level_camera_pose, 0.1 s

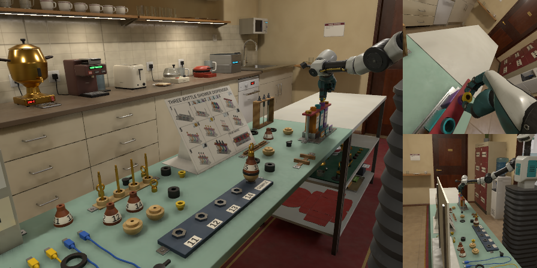R 601 284 1487, 0 100 0, 48 0 88, 19, tips 15 28 124, 24 62 126, 6 62 125, -10 43 56, -22 42 51. Base. Camera 459, -1 29 96, 100 3 0
R650571622500600500548500588019t500500500i500500500m500500500r500500500l500500500 B500500500

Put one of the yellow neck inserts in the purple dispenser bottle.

R650573621500600500548500588005t500513496i499493498m500494497l501500500
